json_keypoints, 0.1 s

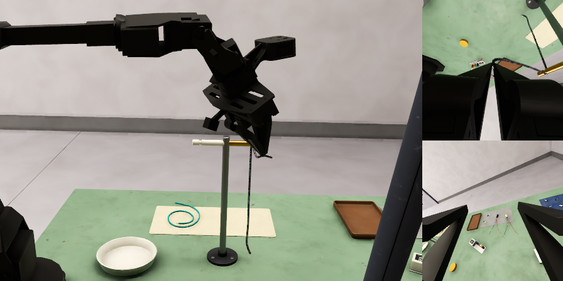R 255 -495 327, 91 36 -21, 27 -89 -37, 66. L 203 133 267, 30 -44 -85, 82 57 -1, 2. Camera -438 110 487, 94 15 -31, 16 -99 2
{"right": {"points": [146.1, -538.7, 352.2, 243.7, -457.1, 343.5, 266.8, -533.5, 311.4]}, "left": {"points": [166.8, 185.3, 369.1, 211.8, 139.2, 267.3, 193.5, 126.5, 267.4]}}

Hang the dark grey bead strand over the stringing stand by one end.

{"right": {"points": [146.2, -538.8, 351.9, 243.7, -457.2, 343.4, 266.9, -533.4, 311.1]}, "left": {"points": [158.9, 184.9, 323.3, 205.5, 138.4, 222.4, 188.0, 125.7, 222.5]}}
